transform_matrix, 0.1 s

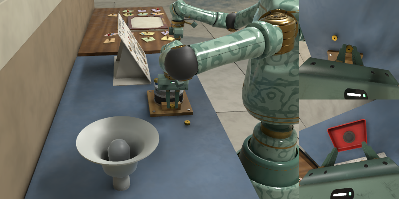R 536 -340 125, 0 0 -100, -35 94 0, 75. L 393 202 95, 0 -1 -100, 95 32 0, 19. Base. Camera 86 1215 688, 32 -82 -47, -93 -36 -1
right matrix: -0.937 -0.349 0.003 0.536 -0.349 0.937 -0.004 -0.340 -0.001 -0.005 -1.000 0.125; gripper: 0.075
left matrix: -0.324 0.946 0.001 0.393 0.946 0.324 -0.005 0.202 -0.005 -0.001 -1.000 0.095; gripper: 0.019
base: 0.000 0.000 0.000

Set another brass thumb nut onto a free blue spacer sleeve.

right matrix: -0.937 -0.348 0.005 0.536 -0.348 0.937 -0.005 -0.340 -0.003 -0.006 -1.000 0.125
left matrix: -0.731 0.683 -0.006 0.394 0.683 0.731 -0.006 0.193 0.001 -0.009 -1.000 0.128; gripper: 0.000
